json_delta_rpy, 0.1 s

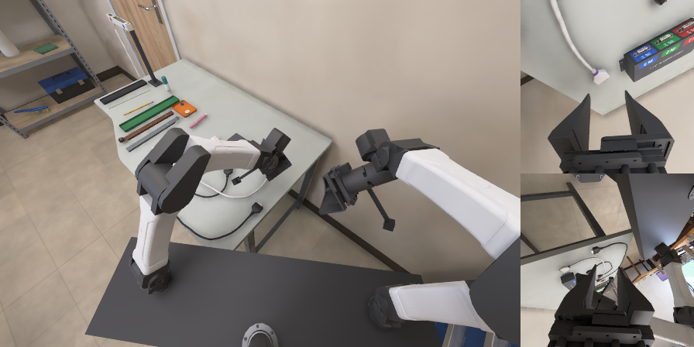R 281 -144 967, -6 67 -74, -73 48 49, 37. L 482 46 851, 59 -15 -80, 66 66 36, 60. Camera 25 9 1494, 55 7 -83, 12 -99 0

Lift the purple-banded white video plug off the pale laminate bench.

{"right": {"position": {"x": 2.0, "y": 1.6, "z": -3.3}, "rotation": {"roll": 0.3, "pitch": -1.9, "yaw": 1.0}}, "left": {"position": {"x": 4.7, "y": -4.4, "z": -7.3}, "rotation": {"roll": -3.8, "pitch": 1.5, "yaw": 4.4}}}
